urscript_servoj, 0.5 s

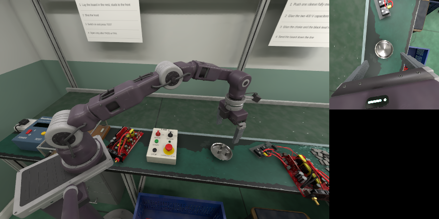R joints 17 65 -4 39 3 69 4, 652 -232 951, 11 -5 -99, -39 -92 0, 110. Camera 164 -392 1400, 49 62 -61, 79 -62 0
servoj([0.2995, 1.1358, -0.0712, 0.6837, 0.0551, 1.2072, 0.0623])
rq_move(0)

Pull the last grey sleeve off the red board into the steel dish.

halt
